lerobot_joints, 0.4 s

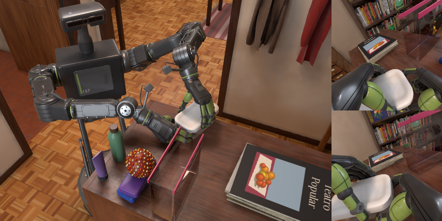R joints 103 -3 -90 64 -102 31 -87, 570 263 1196, -7 83 -55, 99 12 5, 64, tips 15 7 125, 24 88 125, 7 82 125, -10 41 61, -21 40 55. L joints -39 130 60 90 93 -70 69, 562 292 1237, 15 -24 -96, -89 -45 -3, 94, tips 15 10 124, 21 -99 125, 4 -99 125, -12 -99 121, -28 -106 101. Torso joints 427. Camera 1224 -35 1955, -69 24 -68, 33 94 -1
{"right_j1.pos": 103.3, "right_j2.pos": -2.7, "right_j3.pos": -90.4, "right_j4.pos": 64.2, "right_j5.pos": -102.0, "right_j6.pos": 31.5, "right_j7.pos": -87.2, "right_grip.pos": 66, "right_thumb_x.pos": 14.8, "right_thumb_y.pos": 6.8, "right_thumb_z.pos": 124.5, "right_index_x.pos": 23.8, "right_index_y.pos": 88.5, "right_index_z.pos": 125.2, "right_middle_x.pos": 6.6, "right_middle_y.pos": 82.5, "right_middle_z.pos": 124.6, "right_ring_x.pos": -10.0, "right_ring_y.pos": 40.6, "right_ring_z.pos": 60.7, "right_little_x.pos": -20.8, "right_little_y.pos": 40.1, "right_little_z.pos": 54.7, "left_j1.pos": -38.7, "left_j2.pos": 130.5, "left_j3.pos": 59.8, "left_j4.pos": 89.7, "left_j5.pos": 93.2, "left_j6.pos": -70.3, "left_j7.pos": 68.6, "left_grip.pos": 98, "left_thumb_x.pos": 15.1, "left_thumb_y.pos": 9.9, "left_thumb_z.pos": 123.7, "left_index_x.pos": 21.1, "left_index_y.pos": -98.8, "left_index_z.pos": 124.7, "left_middle_x.pos": 3.9, "left_middle_y.pos": -99.2, "left_middle_z.pos": 125.3, "left_ring_x.pos": -12.4, "left_ring_y.pos": -99.2, "left_ring_z.pos": 121.2, "left_little_x.pos": -28.4, "left_little_y.pos": -105.6, "left_little_z.pos": 101.3, "t1.pos": 426.8}

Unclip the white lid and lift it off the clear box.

{"right_j1.pos": 103.3, "right_j2.pos": -2.7, "right_j3.pos": -90.5, "right_j4.pos": 64.2, "right_j5.pos": -102.2, "right_j6.pos": 31.5, "right_j7.pos": -87.0, "right_grip.pos": 51, "right_thumb_x.pos": 16.9, "right_thumb_y.pos": 34.6, "right_thumb_z.pos": 120.8, "right_index_x.pos": 22.5, "right_index_y.pos": 73.9, "right_index_z.pos": 124.6, "right_middle_x.pos": 6.3, "right_middle_y.pos": 75.0, "right_middle_z.pos": 123.1, "right_ring_x.pos": -9.9, "right_ring_y.pos": 41.5, "right_ring_z.pos": 56.9, "right_little_x.pos": -21.2, "right_little_y.pos": 41.0, "right_little_z.pos": 52.0, "left_j1.pos": -37.7, "left_j2.pos": 131.3, "left_j3.pos": 60.3, "left_j4.pos": 87.7, "left_j5.pos": 94.6, "left_j6.pos": -71.5, "left_j7.pos": 67.0, "left_grip.pos": 82, "left_thumb_x.pos": 13.1, "left_thumb_y.pos": -29.8, "left_thumb_z.pos": 126.7, "left_index_x.pos": 21.0, "left_index_y.pos": -76.1, "left_index_z.pos": 126.5, "left_middle_x.pos": 3.7, "left_middle_y.pos": -85.2, "left_middle_z.pos": 124.7, "left_ring_x.pos": -12.4, "left_ring_y.pos": -91.9, "left_ring_z.pos": 122.1, "left_little_x.pos": -28.5, "left_little_y.pos": -105.8, "left_little_z.pos": 101.2, "t1.pos": 426.8}
